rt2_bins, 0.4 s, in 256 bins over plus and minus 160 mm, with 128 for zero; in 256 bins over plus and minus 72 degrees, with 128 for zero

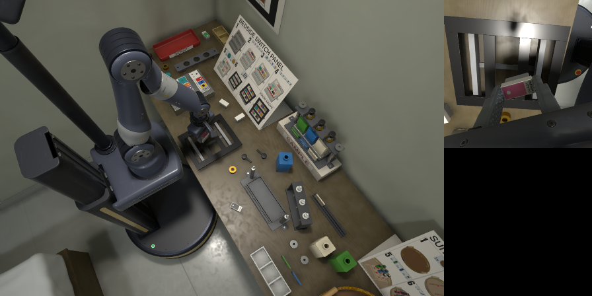R 303 -12 119, 0 -1 -100, -92 -38 0, 44. Base. Camera 128 -507 1122, 19 37 -91, 86 -51 -3

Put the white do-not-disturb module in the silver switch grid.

0 128 137 125 128 128 125 176 128 128 128
